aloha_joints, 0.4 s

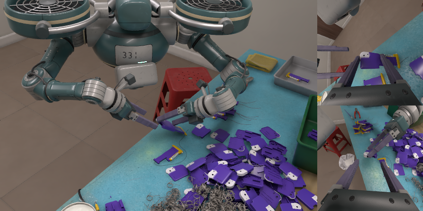R joints 65 30 -62 97 -74 75 -51, 298 30 115, -25 70 -67, 94 34 0, 68. L joints 52 44 -49 91 -67 98 -125, 271 103 78, -44 -62 -66, -33 79 -52, 64. Torso joints 427. Camera 1113 -92 779, -79 15 -59, 15 99 5
[0.909, 0.762, -0.862, 1.588, -1.173, 1.707, -2.189, 0.80, 1.130, 0.526, -1.083, 1.693, -1.284, 1.308, -0.891, 0.85, 0.427]

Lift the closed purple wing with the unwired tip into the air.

[0.909, 0.761, -0.863, 1.587, -1.173, 1.706, -2.188, 0.68, 1.079, 0.449, -1.145, 1.690, -1.375, 1.224, -0.863, 0.85, 0.427]
